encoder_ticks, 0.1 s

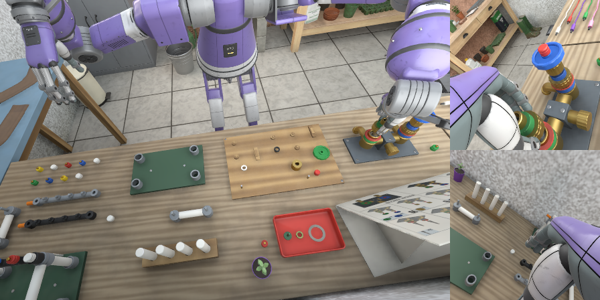R joints 3 70 78 124 91 -110 15, 295 -437 317, 0 0 -100, 100 0 0, 96, tips 15 -12 123, 21 106 124, 4 106 125, -13 107 122. L joints 136 49 -129 86 98 -105 167, 461 388 124, 0 0 -100, 74 -67 0, 35, tips 15 -23 124, 23 -72 125, 7 -74 125, -10 -43 56. Torso joints 441. Base. Camera 791 -78 663, -53 -1 -85, 14 99 -9
2086,2842,2934,3458,3087,791,2222,96,15,-12,123,21,106,124,4,106,125,-13,107,122,3600,2604,579,3023,3166,848,3950,35,15,-23,124,23,-72,125,7,-74,125,-10,-43,56,441,0,0,2048

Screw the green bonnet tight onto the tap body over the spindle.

2084,2840,2932,3459,3085,793,2221,96,15,-12,123,21,106,124,4,106,125,-13,107,122,3579,2601,576,3018,3160,867,3954,21,16,-38,121,22,-65,124,6,-66,123,-10,-42,56,442,0,0,2048
